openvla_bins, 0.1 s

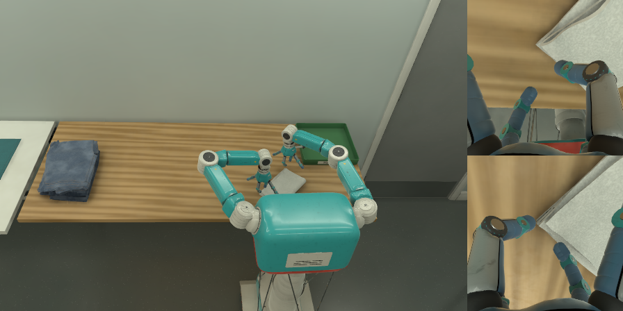R 309 38 2191, 5 74 67, -61 55 -57, 32, tips 0 -23 123, 95 0 110, 0 23 123, -95 0 110. L 154 176 2050, 1 77 64, 62 -51 60, 31, tips 0 22 123, 96 0 108, 0 -22 123, -95 0 110. Base. Camera 1643, 4 -70 -71

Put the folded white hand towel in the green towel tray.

130 131 126 129 122 122 82 128 128 128 128 128 128 128 128 128 128 128 128 131 128 128 131 120 122 80 128 128 128 128 128 128 128 128 128 128 128 128 128 128 128
